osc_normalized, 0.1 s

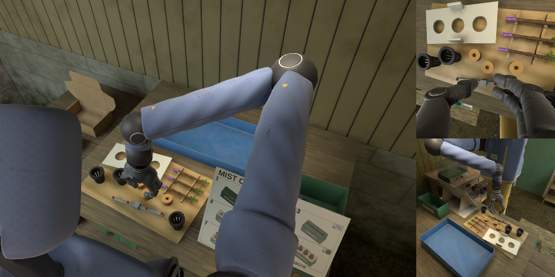R 539 128 123, 16 19 -97, -17 -96 -21, 30, tips 0 -27 176, 15 25 178, -15 25 178. Base. Camera -39 -230 1068, 67 13 -74, 18 -98 -1

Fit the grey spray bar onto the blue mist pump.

[-0.029, 0.044, -0.020, 0.009, 0.011, 0.005, 0.60, 0.000, 0.000, 0.000, 0.000, 0.000, 0.000, 0.000, 0.000, 0.000, 0.000, 0.000, 0.000]
